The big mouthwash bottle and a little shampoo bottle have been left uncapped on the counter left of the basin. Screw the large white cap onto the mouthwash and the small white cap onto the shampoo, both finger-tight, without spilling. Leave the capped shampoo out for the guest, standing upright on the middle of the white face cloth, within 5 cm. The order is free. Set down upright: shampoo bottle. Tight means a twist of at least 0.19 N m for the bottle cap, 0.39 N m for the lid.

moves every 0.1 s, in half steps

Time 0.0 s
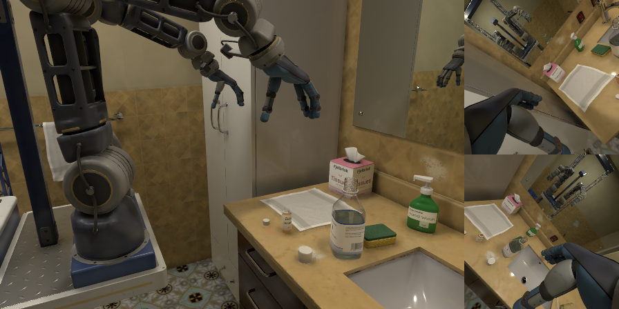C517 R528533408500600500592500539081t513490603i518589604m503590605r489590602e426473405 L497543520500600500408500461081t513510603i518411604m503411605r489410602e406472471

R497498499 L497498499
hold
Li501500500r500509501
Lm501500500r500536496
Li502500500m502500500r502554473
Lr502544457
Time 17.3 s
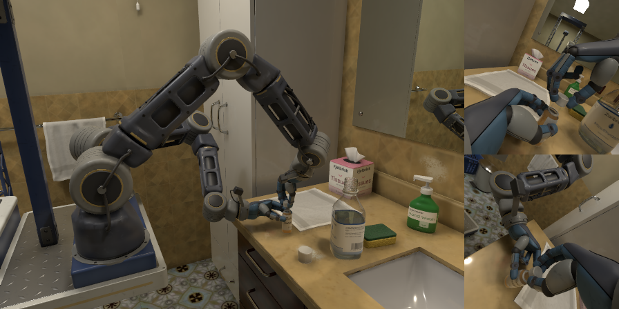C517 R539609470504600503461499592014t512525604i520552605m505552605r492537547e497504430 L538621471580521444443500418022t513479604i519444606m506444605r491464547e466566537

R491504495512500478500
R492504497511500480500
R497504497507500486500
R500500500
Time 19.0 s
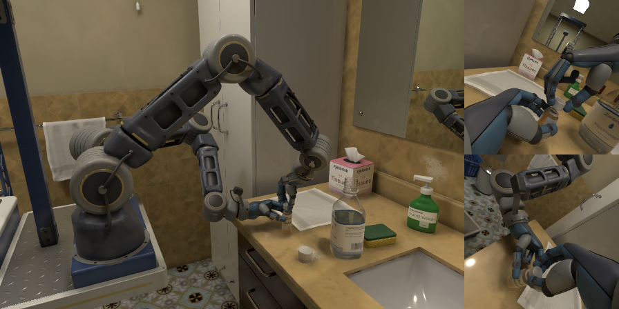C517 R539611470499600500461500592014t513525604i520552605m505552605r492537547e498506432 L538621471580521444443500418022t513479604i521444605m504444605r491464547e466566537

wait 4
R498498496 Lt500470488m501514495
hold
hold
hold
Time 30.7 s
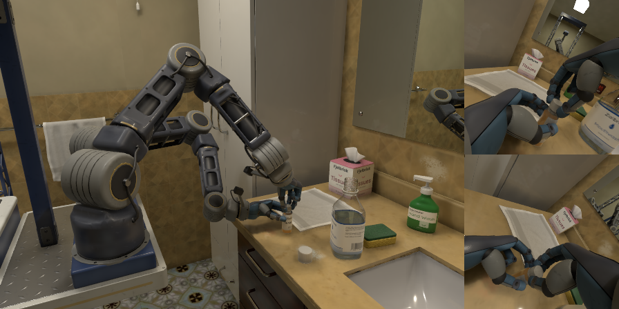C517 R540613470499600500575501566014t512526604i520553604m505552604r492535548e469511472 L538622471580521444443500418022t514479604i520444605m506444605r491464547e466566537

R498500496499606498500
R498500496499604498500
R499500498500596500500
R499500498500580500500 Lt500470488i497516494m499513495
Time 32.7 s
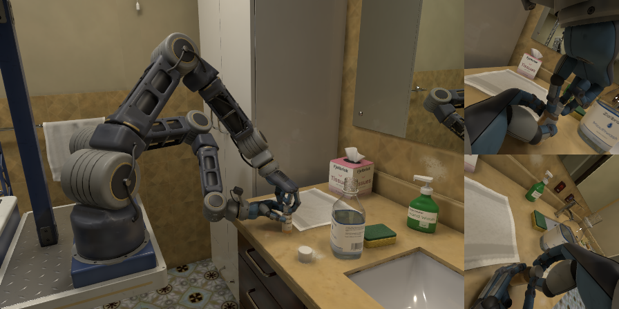C517 R539613470500600500583500445013t509527603i520552604m505553604r492537546e464505469 L538621471580521443442500418022t512479604i519444605m505444605r491464547e466566537

R498500496500540500500e531502485
R497500497500538500500e534504484
R497498499500526500500
hold
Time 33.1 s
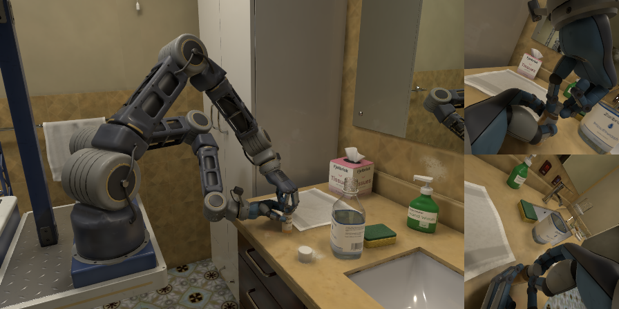C517 R539613469500600500569500427010t511528604i519554605m505547602r492537546e470505466 L538621471580521444442500418022t512479604i518444605m505444605r491464547e466565537

Rt510520492i498487495m500496498
Ri499486495m500499499
R503498501
R503498501502508499500e513502495 Li499517494m500514494
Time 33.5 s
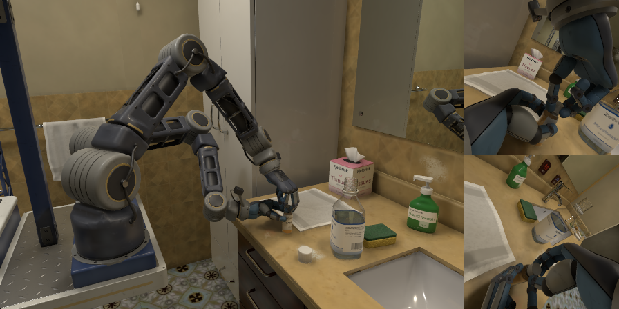C517 R539613469500600500568500427010t512528603i521554605m505547602r492537546e470505466 L539621471580521444443500418022t513478604i518443605m505444605r491464547e466565537

R503498501502518499500e522506491
R503498503500522500500
R503498503500522500500e521510494
Ri497485495m500500501
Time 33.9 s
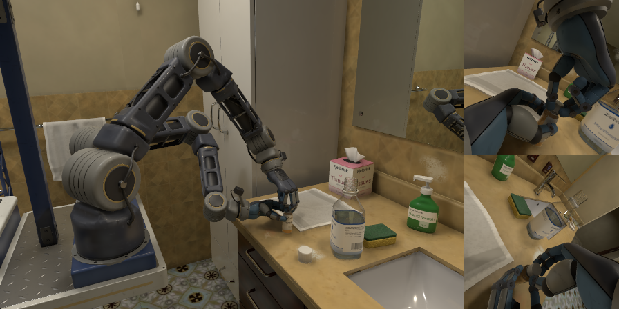C517 R539613470500600500556500417009t511529603i521554605m505547602r492537546e474506464 L539622471580521444443500418022t513478604i519443605m506444605r491464547e466566537

hold
R503498501
Rt512519492i496485494m500499499
R503500501502502499500
R503500503502510499500e516506496
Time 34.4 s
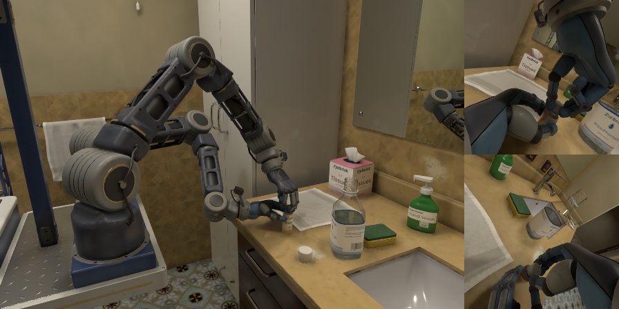C517 R539613470500600500555500416010t511529603i519554605m505547602r492537546e475506464 L539622471580521444443500418022t513478604i519443605m506443605r491464547e466566537

R505498502499518498500e524510490
R507498501499522498500t512518493i499486495m500497499 Lt499472489m498515494
R505500502502522499500
R505500502502514499500e516508496
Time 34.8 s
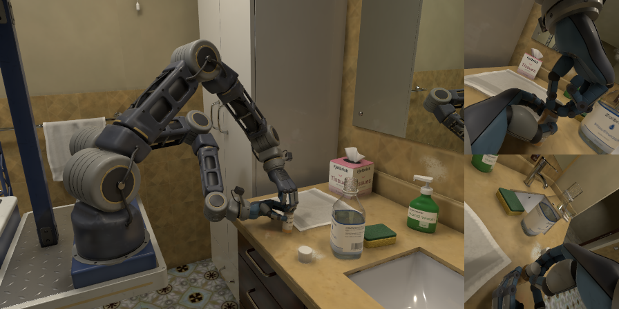C517 R539613470500600500542500409007t511529603i519554605m505545601r492537546e478508463 L539621471580521444443500418022t514477604i519442606m505443606r491464547e466566537

hold
hold
Lt497474489i498520493m500516493
hold
R504500500500510500500e515508494
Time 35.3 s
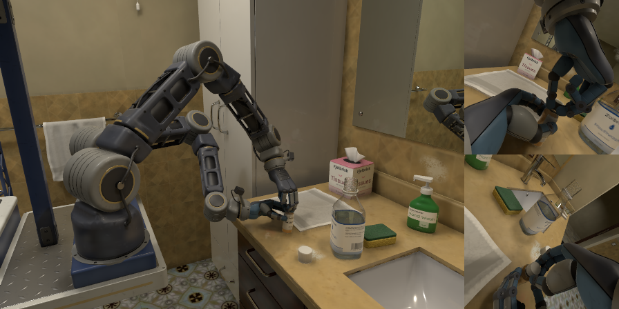C517 R539613470500600500540500408007t511530603i519554605m505544601r492537546e480508462 L539621471580521444443500418022t514477604i519441606m505443606r491464547e466566537

R505500502500518500500e526512489
R507500501502522499500t511516493i498485494e530514488
R507500501501522497500e527514487
hold
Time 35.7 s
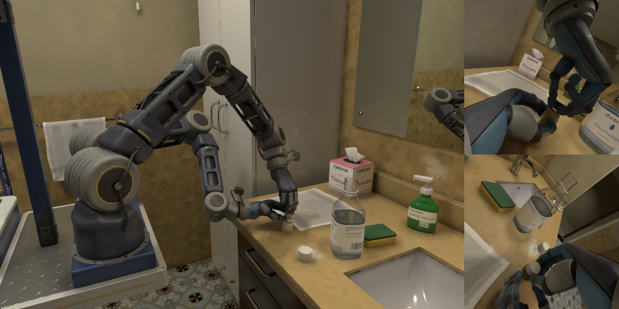C517 R540613470500600500525500403005t513532602i518554605m505544601r492537546e485510459 L539622472580521444443500418020t513475604i519442606m506443606r491464547e466566537

Rt510516494i499482494m500497500 Lt498477491i499520493m499517493
R503500501502500499500
Rt508514495i499482493
R503500503t506510496i498486495
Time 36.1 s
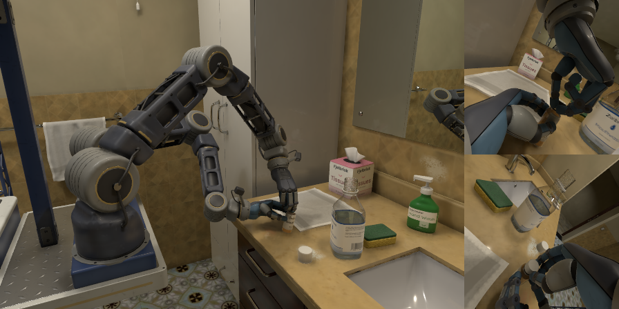C517 R540613470500600500523500403002t514533603i520554605m505542601r492537546e485510459 L539622472580521444443499418020t513475604i521442606m506443606r491464547e466566537

R501498502t502503499i498495499m500501500
R497498499t500499500i499501500m500502500
Rt500497500i500503500m500505501
Rt501495500i500504500m500506501
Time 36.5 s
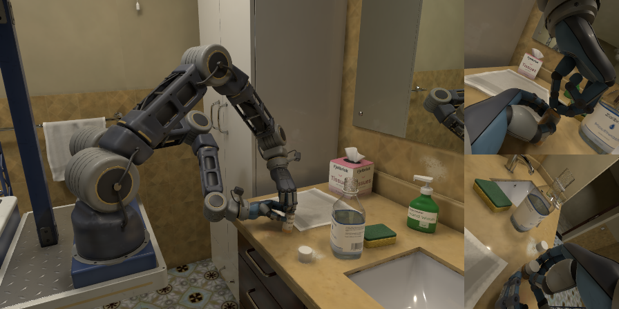C517 R540613470500600500523500403007t512531603i519557606m505544601r492537546e485510458 L539622471580521444443499418020t512476604i521443605m506444606r491464547e466566537

R501498502t501483501i500513499m500518503r500499504 Lt500475490i497518494m498515493
R501498502500494500500t501480501i500514499m500518503r500497505
R500498500500468500500t500486501i500510499m500517502r500498506
R500498500500438500500t499495500i500499500m500508501r500499505
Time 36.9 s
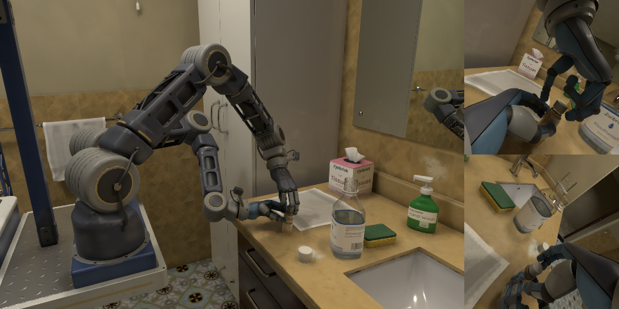C517 R540613470500600500533500405041t513513604i520571605m505563604r492534551e484509458 L538622471580521444443499418020t511477604i521445605m505445605r491464547e466566537

R500498500500418500500r500500504 Lt502473489i497515495
R502498499500408500500i500495501
R502496499501406497500e467462488
R502496499501408497500
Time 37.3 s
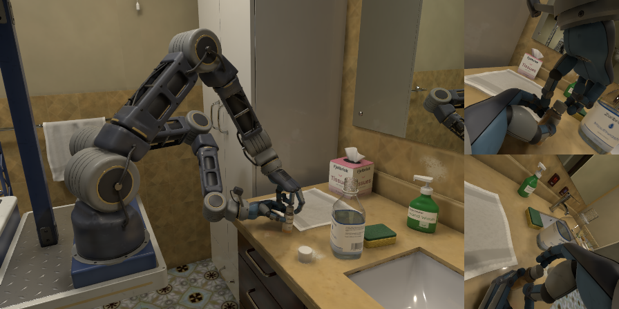C517 R541613470501600500584500445041t512513604i519566606m505566605r492534555e478500455 L538622471580521444443500418020t511477604i520445605m505445605r491464547e466566537

R500496500500426500500t500500501
R498498501501446502500e479492506
R500498500500454500500e494494496
R497498499500468500500
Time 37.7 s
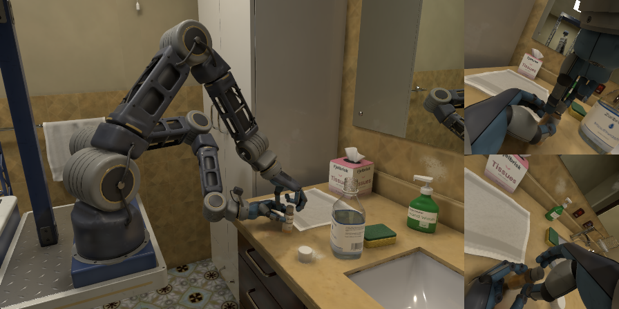C517 R541613470500600500599500489041t512513605i519565606m505566605r492534555e474497454 L538622471580521444443500418020t511477604i520445605m505445605r491464547e466566537

Lt503473489i498516494
hold
hold
hold
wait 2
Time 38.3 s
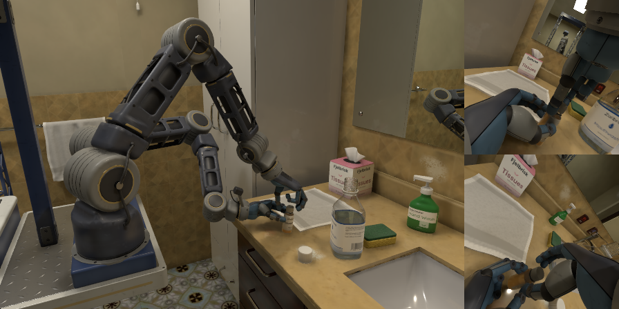C517 R541613470500600500600500495041t512513605i519565606m505566605r492534555e475497452 L538622471580521444443500418020t511477604i520445605m505445605r491464547e466566537

L498504501497500497500
L494506502491500493500t504473489
L495506504490500491500
L495506504490500491500
